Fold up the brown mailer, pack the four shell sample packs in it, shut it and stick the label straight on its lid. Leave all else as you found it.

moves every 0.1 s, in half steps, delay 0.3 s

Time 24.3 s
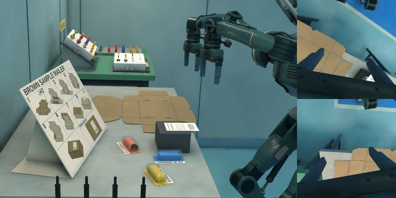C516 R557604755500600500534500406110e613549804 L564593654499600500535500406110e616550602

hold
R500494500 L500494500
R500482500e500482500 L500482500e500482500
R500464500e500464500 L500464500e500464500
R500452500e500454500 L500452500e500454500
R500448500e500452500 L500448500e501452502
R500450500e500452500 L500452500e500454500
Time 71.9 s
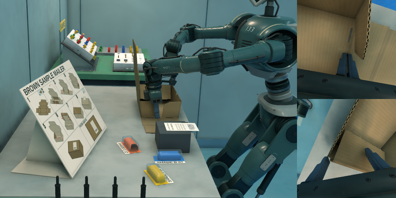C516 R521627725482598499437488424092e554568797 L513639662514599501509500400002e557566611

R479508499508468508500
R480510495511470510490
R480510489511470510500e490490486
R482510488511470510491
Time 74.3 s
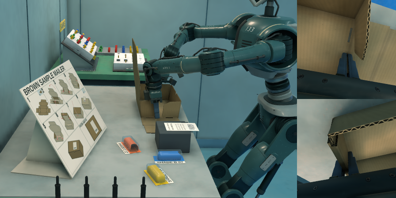C516 R508632725463593497509500400009e554566796 L513639662513599503510501401002e557566610

R495516497498504501508
R495530497
R495536497500504500508
R498540499501502498508e498514492
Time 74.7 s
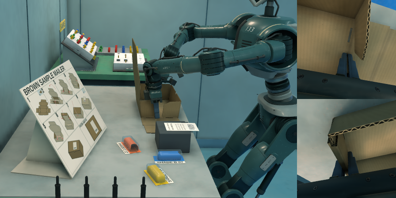C516 R508632725463593497509501400009e553566795 L513639662513599503510501401002e557566610

R499542498e498512492
R501538498e497514490
R501538498e498514492
R501542498
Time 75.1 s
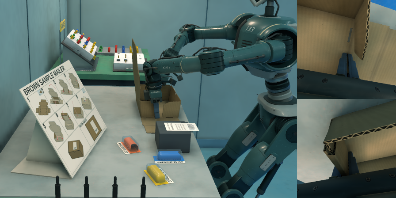C516 R508636725462593496508499400010e554568795 L513639662513599501510500401002e557566611

hold
hold
R499538498
hold
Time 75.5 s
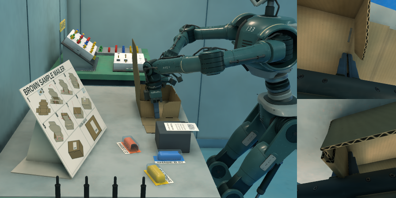C516 R508637725463593497508499400010e553568795 L513639662513599501510500401002e557566611

hold
L505522497500502494512
L503514497501502496514
L502508501500502508500
L496502501498502523504
L491494506498500532500
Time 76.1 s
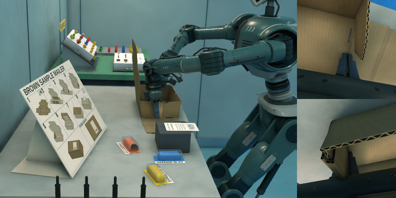C516 R508638725464593497508500400010e553569795 L513639663513599501510500400009e557566611

L489484511498500532500
L489482511498500532500e508478483
L488484509499500533504e507478486
L488484509497500534500
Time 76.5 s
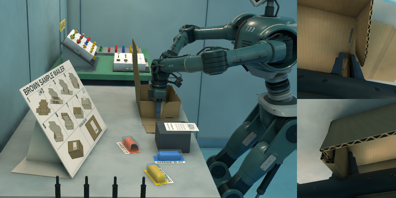C516 R508638725464593497508500400010e553569795 L513637663495600500509500400017e559565607

L489484513498500530507
L486488524499500519500
L483498536500500508505
L476504542
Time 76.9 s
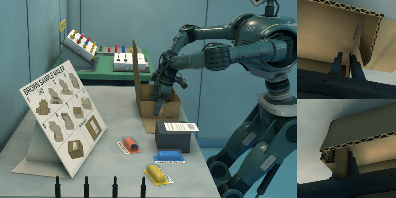C516 R508638725464593497508500400010e553568794 L511633666471596497509500400026e560560604

L472504541
L466502536
L464504528
L476504517
